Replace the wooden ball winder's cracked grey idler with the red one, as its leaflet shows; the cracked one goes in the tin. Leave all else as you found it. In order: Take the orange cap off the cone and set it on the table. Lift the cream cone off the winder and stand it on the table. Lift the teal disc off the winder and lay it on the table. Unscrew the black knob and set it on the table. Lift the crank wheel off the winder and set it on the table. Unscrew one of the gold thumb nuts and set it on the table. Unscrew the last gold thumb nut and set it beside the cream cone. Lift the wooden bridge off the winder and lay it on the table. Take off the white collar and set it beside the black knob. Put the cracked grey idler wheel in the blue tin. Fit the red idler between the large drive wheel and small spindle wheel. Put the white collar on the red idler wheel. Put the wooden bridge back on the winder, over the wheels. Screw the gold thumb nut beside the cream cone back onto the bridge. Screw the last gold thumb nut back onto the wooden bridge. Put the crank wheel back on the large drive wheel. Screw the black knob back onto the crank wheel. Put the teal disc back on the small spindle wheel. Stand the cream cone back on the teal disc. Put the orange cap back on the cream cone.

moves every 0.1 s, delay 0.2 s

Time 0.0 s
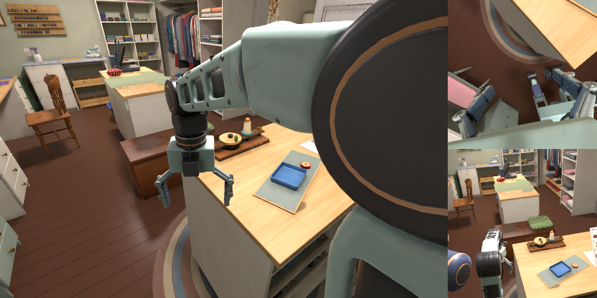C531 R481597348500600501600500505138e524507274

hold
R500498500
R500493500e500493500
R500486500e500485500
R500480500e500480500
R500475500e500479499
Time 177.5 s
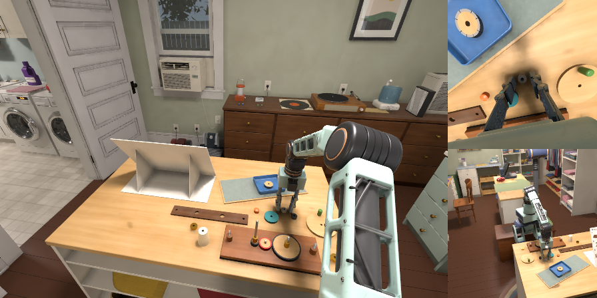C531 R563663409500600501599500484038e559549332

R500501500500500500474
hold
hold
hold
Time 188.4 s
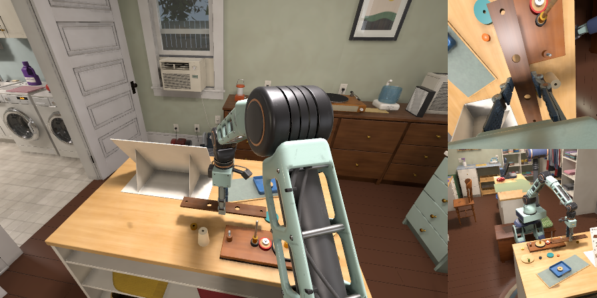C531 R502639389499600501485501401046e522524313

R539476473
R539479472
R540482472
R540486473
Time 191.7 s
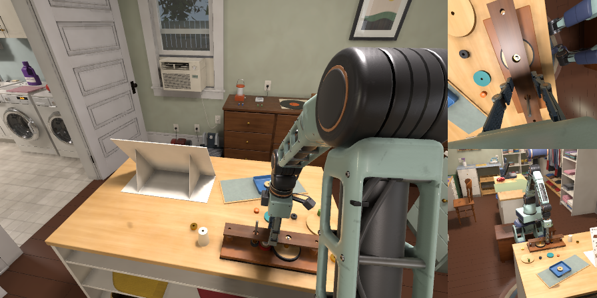C531 R539646364500600500484500401046e535516301

R500505500
R500505500
R500505500
R500505500
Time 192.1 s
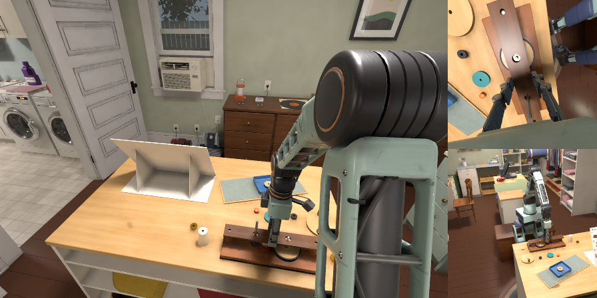C531 R539648364500600500484500401046e535516302

R500505500
R500505500
R500505500
R500506499
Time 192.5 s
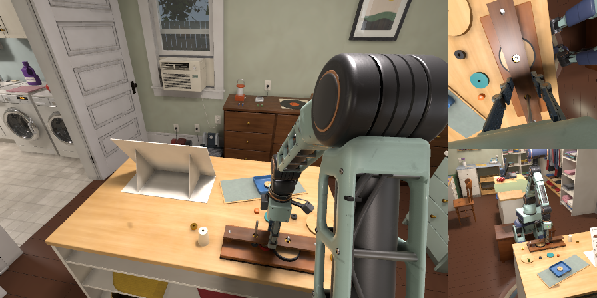C531 R539651364500600500484500401046e535517304

R500504499
R500501500
hold
hold
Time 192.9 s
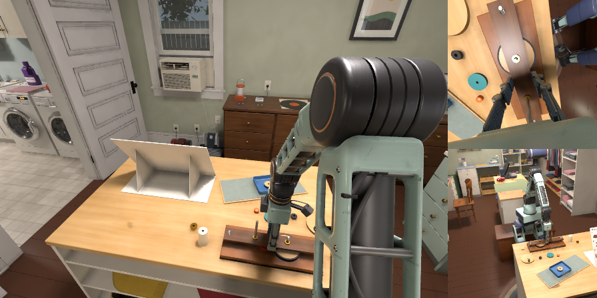C531 R539653364500600500484500401046e535518305

R500501500500500500517
hold
hold
hold
hold
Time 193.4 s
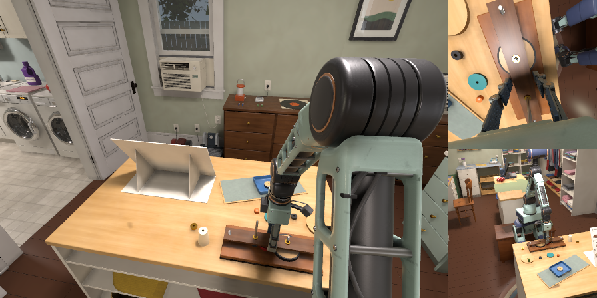C531 R539653364500600500484500401062e535518306

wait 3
R500492500
R499482501500499500474
R497468501500498500500
R494457502500495500500
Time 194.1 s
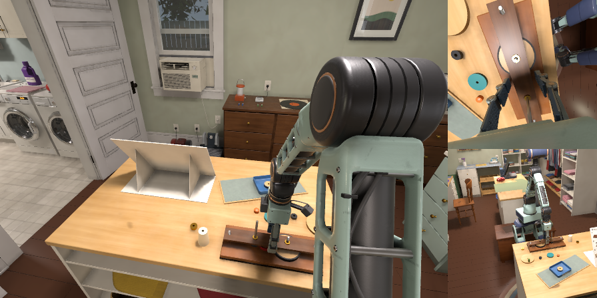C531 R539652364500600500484500401064e535518305

R486451505500487500500
R477454508500478500500
R465466512500469500500
R456478515499460500500
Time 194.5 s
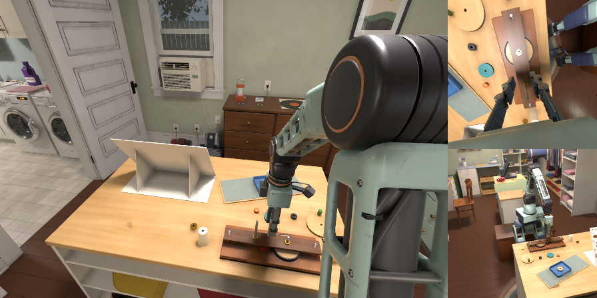C531 R535634365500600501495501400038e534512294

R450492516499455500500
R448502518500453500500
R449511517500454500500
R450517516500454501500
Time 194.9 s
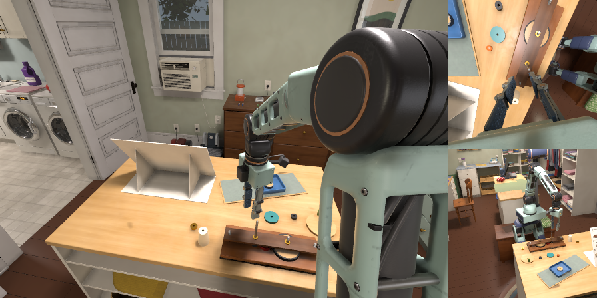C531 R517623371500600500550500413038e531513295

R452522515500456501500e494518532
R454525515501458501500
R456529515501460501500
R457531513500462501500
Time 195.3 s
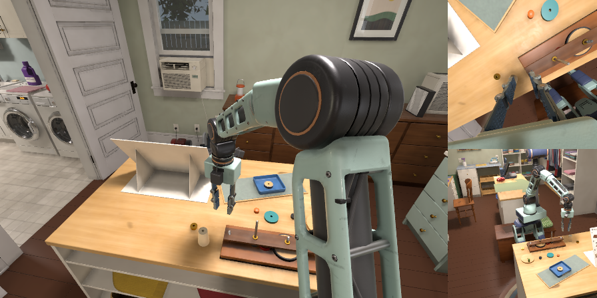C531 R493632379501600500596499474038e526522311

R461535512500464501500
R466536511501469501500
R476533508501478501500
R486526504501487501500
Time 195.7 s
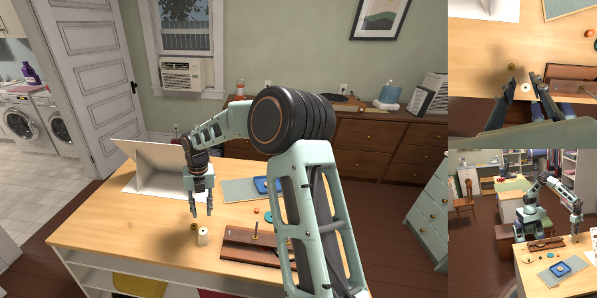C531 R477644384501600499597499524038e521532322

R495517502
R499511501
R501506500
R501503500500500500500
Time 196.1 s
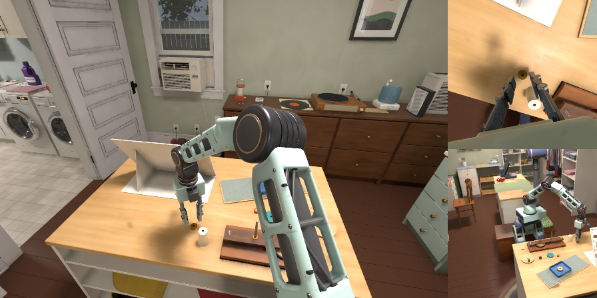C531 R469656386500600500589500546038e517540329

R501501500
R500501500
hold
hold
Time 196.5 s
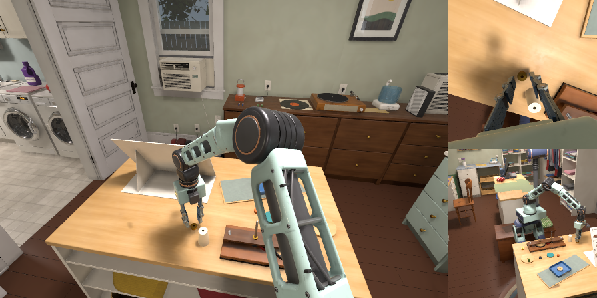C531 R469657387500600500589500546038e517541330

hold
R500505499
R500511499
R500513499
R500511500
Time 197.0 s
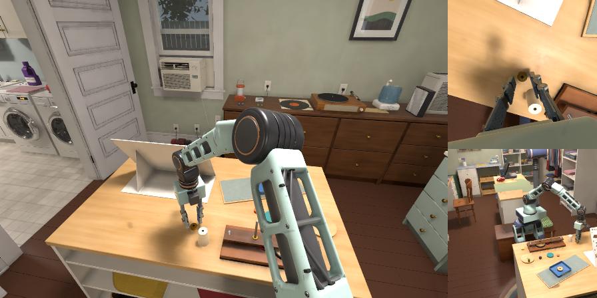C531 R469659387500600500589500546038e517541330

R500507500
R500505500
R500503500
R500502500
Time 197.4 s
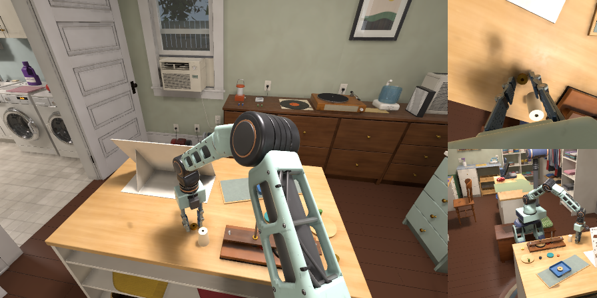C531 R469663386500600500589500546038e516543331

R500501500500500500476
hold
hold
hold
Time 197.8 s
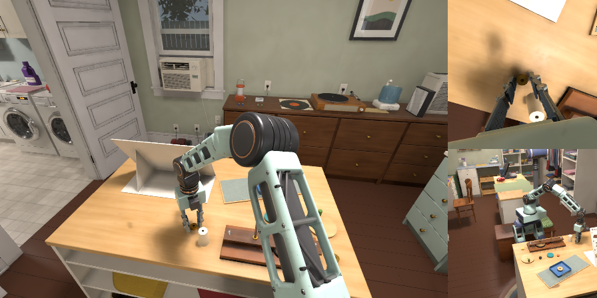C531 R469664386500600500589500546031e516544332

hold
hold
hold
hold
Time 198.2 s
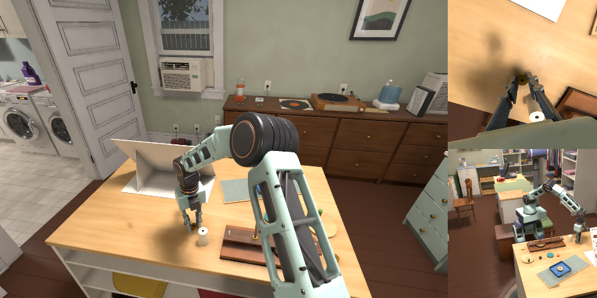C531 R469664386500600500589500546025e516544332

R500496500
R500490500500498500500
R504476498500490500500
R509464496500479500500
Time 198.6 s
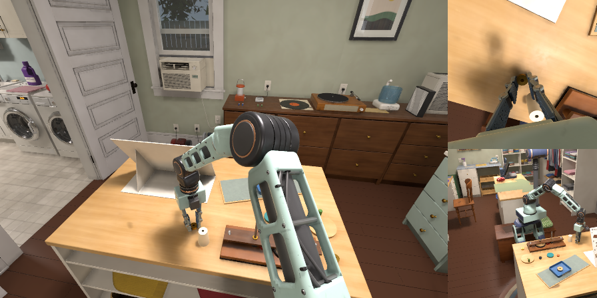C531 R469663386500600500589500546024e516543331

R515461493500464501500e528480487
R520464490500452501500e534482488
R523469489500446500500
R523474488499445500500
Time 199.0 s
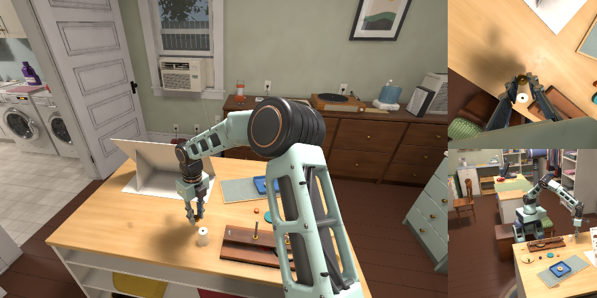C531 R475646383500600501555499584026e527534325

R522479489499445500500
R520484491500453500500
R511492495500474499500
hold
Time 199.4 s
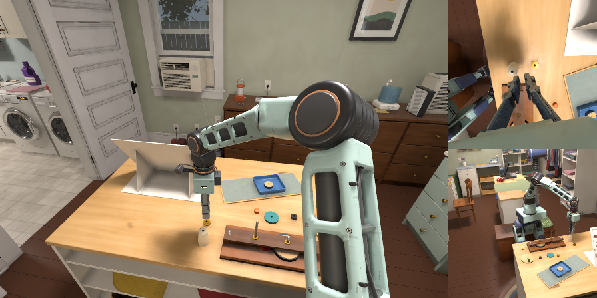C531 R484637379499600501486499599014e537530321

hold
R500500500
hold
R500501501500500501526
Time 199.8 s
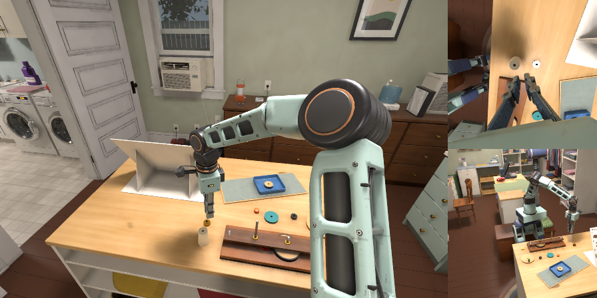C531 R486636378500600501472499596014e540529320

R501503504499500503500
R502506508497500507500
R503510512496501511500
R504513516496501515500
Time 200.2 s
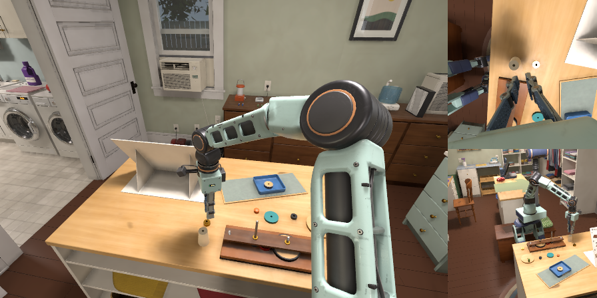C531 R486637380497600500472499596025e541529320

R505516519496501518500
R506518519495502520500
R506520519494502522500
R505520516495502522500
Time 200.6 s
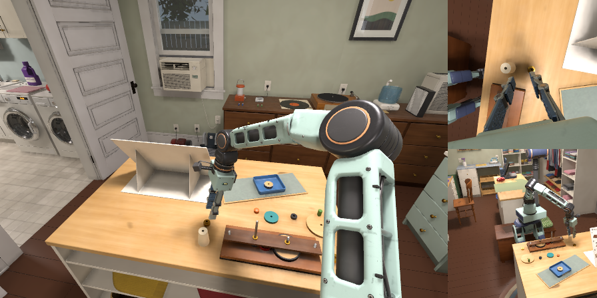C531 R488643387474596493473500596040e552539326

R504519513496502521500
R504518509496501519500
R503516505496501517500
R501512503497501513500
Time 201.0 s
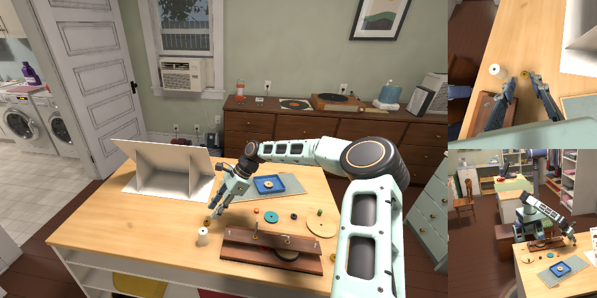C531 R490652393445582486475500597040e570559333

R501508501498501508500
R500504501499501504500
hold
hold
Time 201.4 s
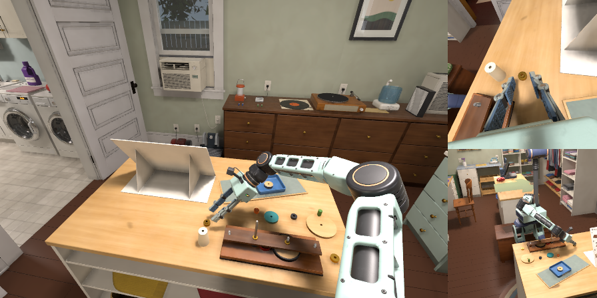C531 R491657394432571483476500597040e578574334

hold
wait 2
R497506498
R492512496
R489514495
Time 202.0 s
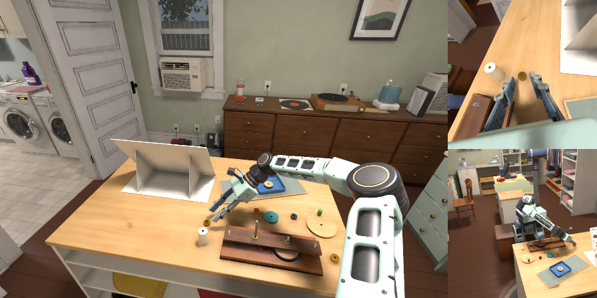C531 R491657394431571484477500597040e578574334

R489512496
R491510497
R493507498
R496504499
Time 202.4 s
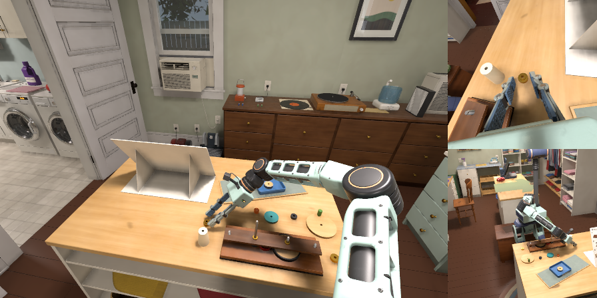C531 R487662393431571483477500597040e577577336

R498502500500500500474
R499501500
hold
hold
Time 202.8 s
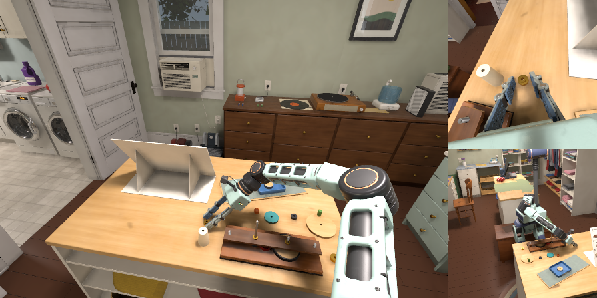C531 R485665392431571483477500597035e576578337

hold
hold
hold
R500496500
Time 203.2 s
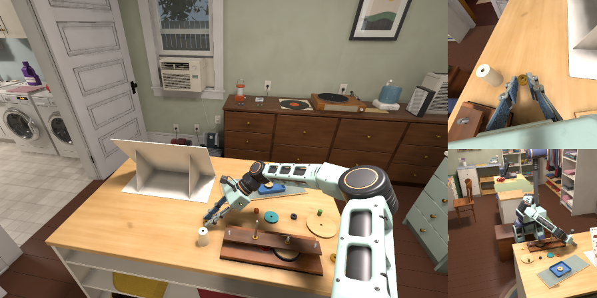C531 R485665392431571483477500597025e576578337

R500493500
R500493500501500498500
R499496500502500495500
R498497500502500489500
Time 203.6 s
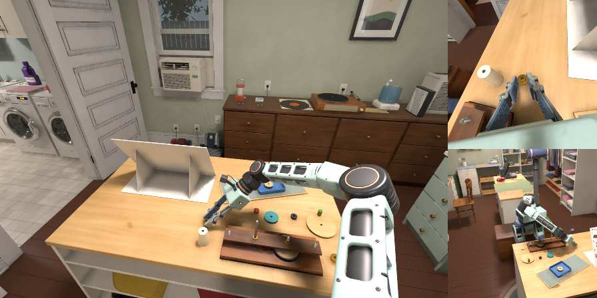C531 R485663392431571484477500597025e576577336

R497496500503500483500
R496495500505499478500
R495494500506499474500
R495495500507500471500
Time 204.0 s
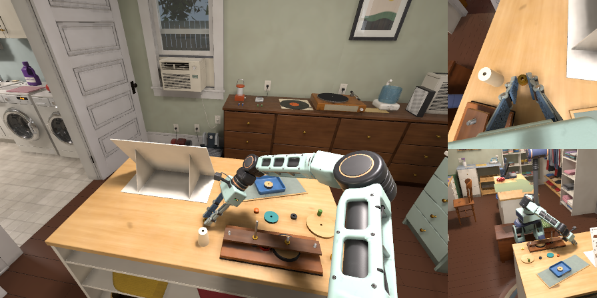C531 R484661392443581486477500597025e569566337

R494496500508500468500e430465496
R494498501508500466500
R493500502508500465500
R493503501508499465500
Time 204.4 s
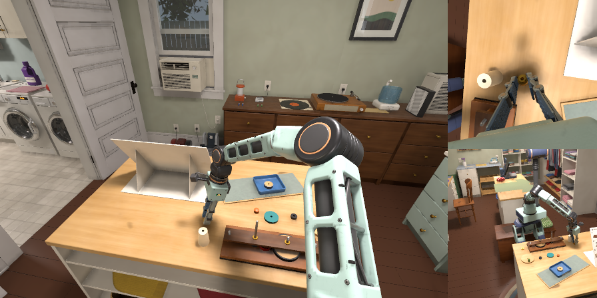C531 R482659392482598496476500597025e543548336

R494505501508499466500
R495507501508500468500
R495508501507500471500
R496508501506499476500
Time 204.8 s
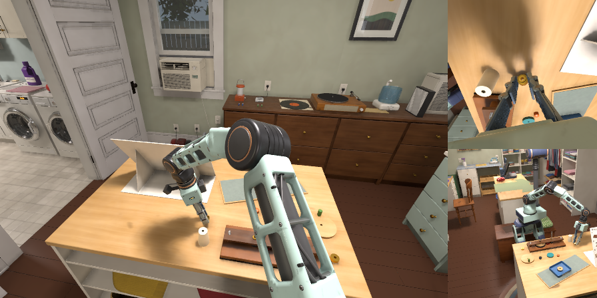C531 R479660393532595507476501597025e510549334

R498507501505499481500
R499505500504500486500
R499504500502500492500
R500503500501499497500
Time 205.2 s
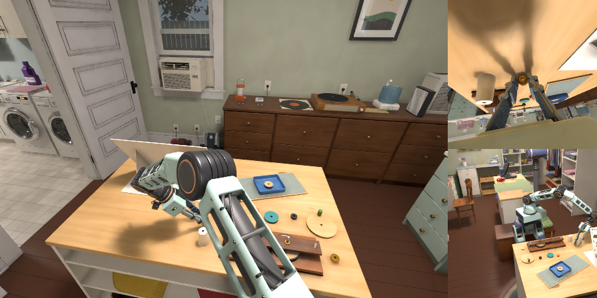C531 R477662393563576515477500597025e488564332

R500503500
R500504499500500500500
R500504500499500500515
hold
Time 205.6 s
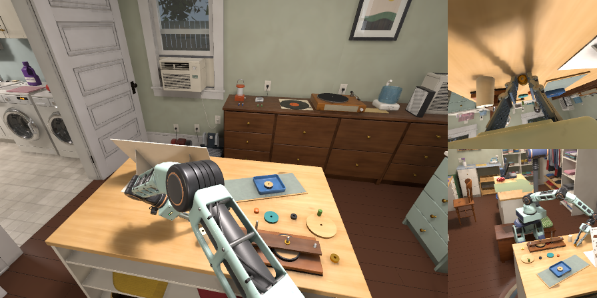C531 R476663393569571517476499597025e484568332

hold
hold
hold
hold
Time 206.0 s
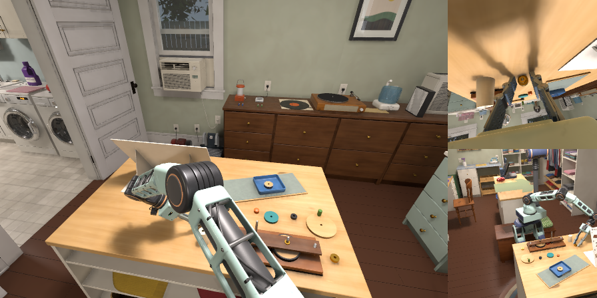C531 R476664393569570517476500597039e484569332

R500501500
R500499500
R501498500499501504500
R501498500498501508500
R503498500497500514500
R504498500495500519500
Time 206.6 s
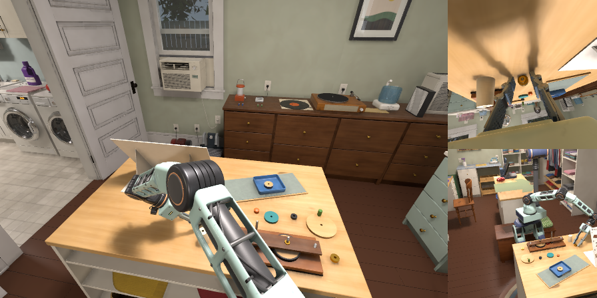C531 R476664393567572516477500597040e485568332

R505496500494500526500
R506497501492501532500e568466507
R507497501491501536500e580476508
R507498502491500538500
